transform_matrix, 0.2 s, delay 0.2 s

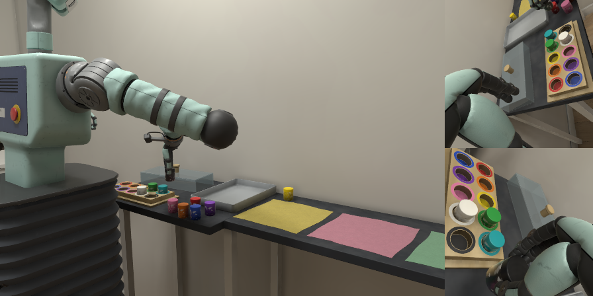R 350 -125 118, 0 0 -100, 61 79 0, 26, tips 13 19 104, 18 58 105, 3 58 105. L 301 311 234, 0 0 -100, -58 82 0, 81, tips 13 10 103, 18 -89 104, 3 -90 105. Base. Camera -512 -1113 429, 74 65 -18, 66 -75 -2
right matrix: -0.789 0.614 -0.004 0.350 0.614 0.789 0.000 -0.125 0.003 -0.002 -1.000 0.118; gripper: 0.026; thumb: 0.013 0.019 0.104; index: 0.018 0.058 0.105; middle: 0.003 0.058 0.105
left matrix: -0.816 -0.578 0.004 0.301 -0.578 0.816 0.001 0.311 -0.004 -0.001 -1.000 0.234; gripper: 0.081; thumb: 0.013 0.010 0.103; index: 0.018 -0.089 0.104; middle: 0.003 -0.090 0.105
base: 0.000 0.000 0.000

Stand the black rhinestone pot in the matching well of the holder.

right matrix: -0.744 0.668 -0.006 0.332 0.668 0.744 -0.002 -0.063 0.003 -0.005 -1.000 0.110; gripper: 0.012; thumb: 0.014 0.033 0.102; index: 0.018 0.050 0.103; middle: 0.004 0.054 0.104
left matrix: -0.816 -0.578 0.004 0.301 -0.578 0.816 0.001 0.312 -0.004 -0.002 -1.000 0.233
